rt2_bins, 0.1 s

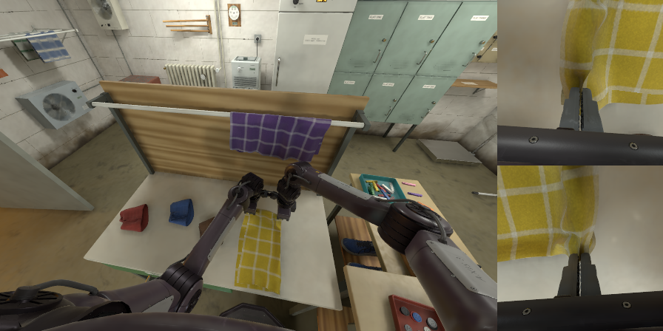R 519 -76 872, 5 0 -100, 100 -5 5, 2. L 525 56 870, 5 1 -100, -100 4 -5, 2. Base. Head 9 45. Camera 137 12 1550, 70 11 -71, 15 -99 0

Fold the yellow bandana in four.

0 123 128 132 128 126 129 248 122 128 133 128 126 128 248 128 128 128 128 128
